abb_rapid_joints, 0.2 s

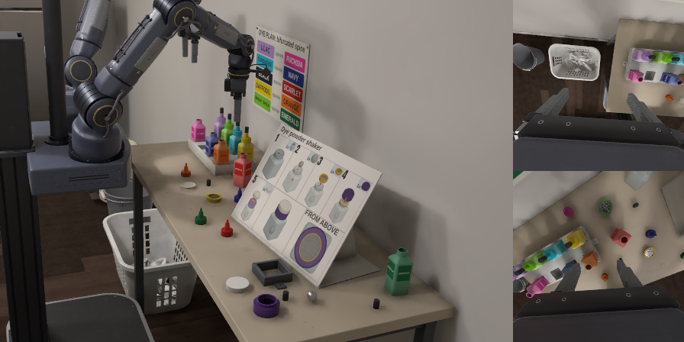R joints -11 37 8 85 -26 67 52, 513 -112 1055, 1 0 -100, -38 -93 0, 68. L joints 1 22 -10 74 -16 81 -9, 494 359 1153, 0 0 -100, 0 -100 0, 110. Torso joints 583. Base. Camera -184 -1860 1582, 38 85 -36, 92 -39 6
T_ROB_R: MoveAbsJ [-11.3,37.2,7.7,84.8,-26.2,66.5,52.2], vmax, fine, tool0;
T_ROB_R: g_MoveTo 68.3;
T_ROB_L: MoveAbsJ [1.4,22.1,-10.2,73.9,-16.1,80.8,-8.7], vmax, fine, tool0;
T_ROB_L: g_MoveTo 110.0;
Set_torso [583.1];
Set_base [0.0,0.0,0.0];

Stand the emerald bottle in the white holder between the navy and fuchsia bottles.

T_ROB_R: MoveAbsJ [-10.2,35.1,5.7,75.8,-23.6,75.5,60.9], vmax, fine, tool0;
T_ROB_L: MoveAbsJ [1.4,22.1,-10.2,74.0,-16.1,80.7,-8.7], vmax, fine, tool0;
Set_base [0.1,0.1,0.0];
